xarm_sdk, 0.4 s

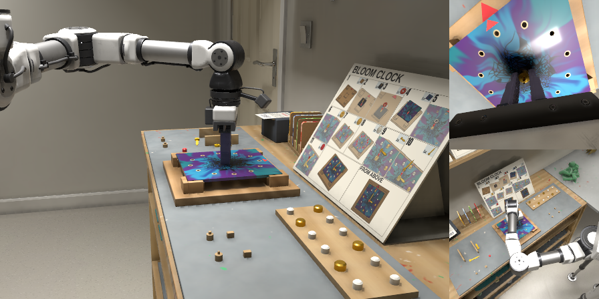R 707 -93 889, 0 0 -100, -72 -69 0, 19. Base. Camera 42 -823 1182, 65 71 -27, 74 -67 0
arm.set_servo_cartesian([706.6, -92.9, 888.6, -179.9, 0.1, -46.2])
arm.set_gripper_position(145)
base.move(0.0, 0.0, 0.0)

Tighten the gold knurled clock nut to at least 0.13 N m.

arm.set_servo_cartesian([707.4, -93.5, 887.8, -179.9, 0.1, -50.4])
arm.set_gripper_position(261)
base.move(0.0, -0.1, 0.0)
